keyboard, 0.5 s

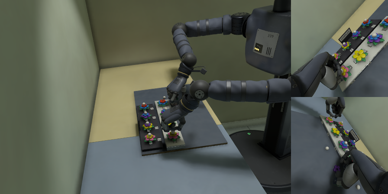R 105 637 1041, 0 100 0, -75 0 -66, 16, tips 17 25 106, 17 69 108, 7 43 74, -10 40 66, -21 39 60. L 52 604 778, 0 100 0, 99 0 -16, 0, tips 18 -40 106, 19 -52 108, 7 -43 74, -10 -40 66, -21 -39 60. Camera 667, -5 49 87, 100 9 0

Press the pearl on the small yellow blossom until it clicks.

L> d2 f34 s1 thumb 3 -18 -14 index 5 18 -14 middle 0 0 -4 ring 0 0 -4 little 1 -2 -5
